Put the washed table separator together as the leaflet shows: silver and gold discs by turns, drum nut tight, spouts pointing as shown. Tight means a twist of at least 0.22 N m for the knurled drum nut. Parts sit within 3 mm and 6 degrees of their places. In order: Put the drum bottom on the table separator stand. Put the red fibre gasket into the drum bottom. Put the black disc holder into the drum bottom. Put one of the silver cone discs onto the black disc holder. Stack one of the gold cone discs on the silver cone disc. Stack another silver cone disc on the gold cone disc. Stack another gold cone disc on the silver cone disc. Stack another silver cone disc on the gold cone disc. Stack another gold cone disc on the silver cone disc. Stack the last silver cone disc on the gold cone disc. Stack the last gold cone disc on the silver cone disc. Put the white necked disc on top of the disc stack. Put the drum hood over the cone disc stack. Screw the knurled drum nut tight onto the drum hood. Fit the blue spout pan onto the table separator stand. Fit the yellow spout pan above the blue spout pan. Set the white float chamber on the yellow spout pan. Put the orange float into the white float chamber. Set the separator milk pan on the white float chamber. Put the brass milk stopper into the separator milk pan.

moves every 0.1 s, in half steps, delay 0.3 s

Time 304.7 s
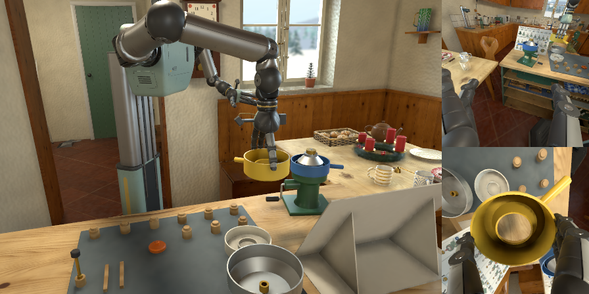C519 R537592482500600500491500600126t500418642i523569647m500574646r477570647e470494463 L533586670549526417414499449126t500574645i523397629m500427647r477398629e468493731

R571474569500536500500e570492575
R571478572502536499500e569492583
R574480572500536497500e567492593
R575484574499536498500
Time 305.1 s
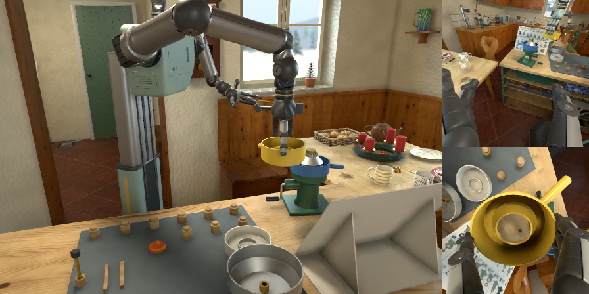C519 R553586497500600500520500598126t500418642i523569647m500574646r477570647e485490476 L533586670549526417414499449126t500574645i523397629m500427647r477398629e468493731

R574496572499534498500
R571512569502530499500
R553536552502522499500
R535552536499514498500
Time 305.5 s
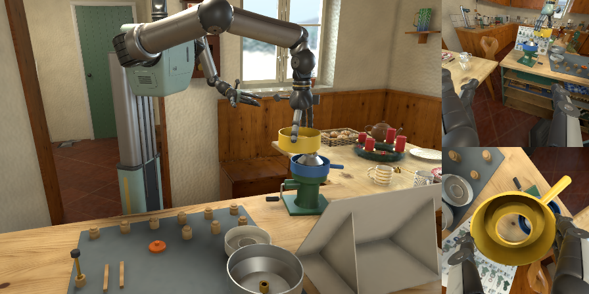C519 R567583511500600499543500590126t500418642i523569647m500574646r477570647e499490496 L534586671549526417414499449126t500574645i523397629m500427647r477398629e468493731

R515554513499506498500
R500544500
R495528496
R495512496t500523508i500486503r500484504
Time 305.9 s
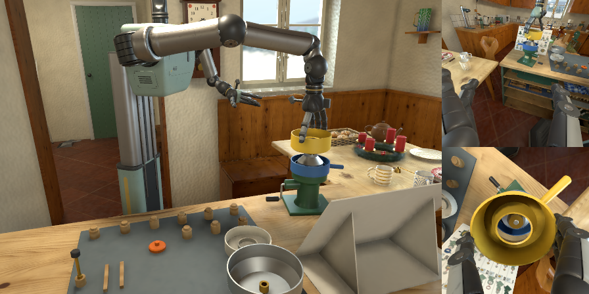C519 R582590525500600499561501579126t500418642i523569647m500574646r477570647e509500517 L534587671549526417414499449126t500574645i523397629m500427647r477398629e468493731

hold
hold
R497498500
hold
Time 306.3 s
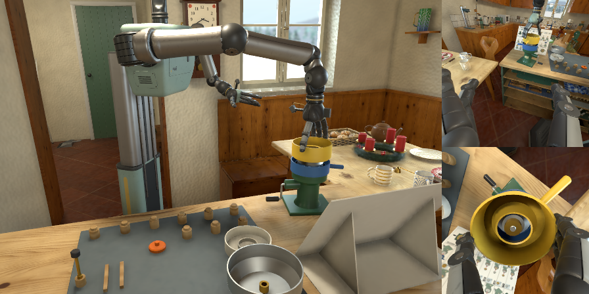C519 R583597525500600499562500579126t500418642i523569647m500574646r477570647e510505518 L533586670549526417414499449126t500574645i523397629m500427647r477398629e468493731

R495498496500502500500
hold
hold
hold
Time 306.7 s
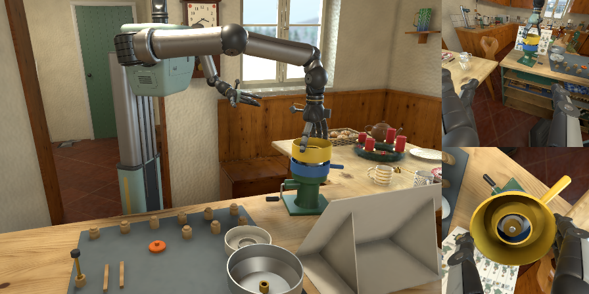C519 R583597526501600499562501579126t500418642i523568647m500574646r477570647e510505519 L534586671549526417414499449126t500574645i523397629m500427647r477398629e468493731

hold
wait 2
R494510499
R492522499501500502500
R492522499
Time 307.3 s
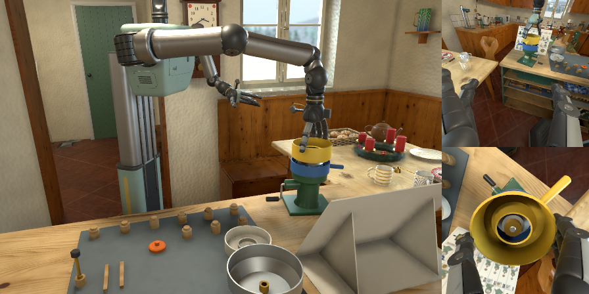C519 R583597525500600499562501578126t500418641i523568647m500574646r477570647e510506519 L533586671549526417414499449126t500574645i523397629m500427647r477398629e468493731

R494512499
hold
Rt500522508m500489504
hold
